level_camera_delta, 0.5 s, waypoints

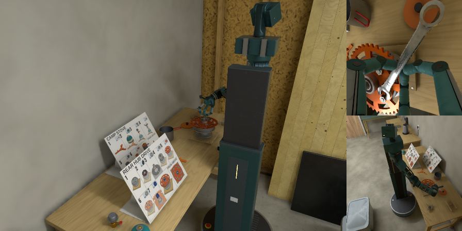R 223 857 1844, -43 89 -17, 81 46 36, 9, tips 0 -23 138, 6 3 135, -7 4 136. Base. Camera 996, -1 42 91, 100 2 0

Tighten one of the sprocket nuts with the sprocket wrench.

R509500496499503499491t500507496i495498497m505498497 B500500500
